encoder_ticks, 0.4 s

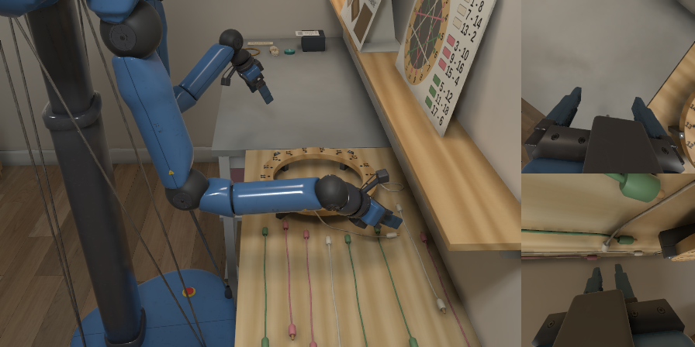R joints 11 5 92 30 -51 139, 632 -233 823, 76 25 -60, -33 94 -3, 26. L joints 34 -10 134 4 -97 -11, 388 403 904, 42 20 -89, 37 -93 -3, 94. Torso joints 651. Base. Camera 215 -1175 1578, 9 84 -53, 99 -12 -2
2172,2104,3089,2392,1469,3634,26,2434,1937,3576,2096,943,1919,94,651,0,0,2048

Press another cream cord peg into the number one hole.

2172,2107,3079,2389,1474,3658,26,2434,1938,3576,2096,943,1920,94,651,0,0,2048
